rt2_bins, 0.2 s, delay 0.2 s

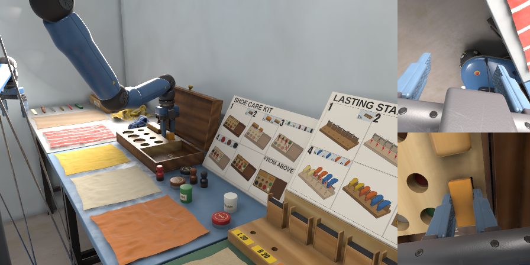R 579 -371 70, 0 0 -100, 69 -72 0, 29. L 518 339 139, 0 0 -100, 0 -100 0, 94. Base. Camera -808 -805 548, 93 20 -31, 21 -98 0

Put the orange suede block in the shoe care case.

0 128 128 126 128 128 128 183 128 128 128 128 128 128 0 128 128 128
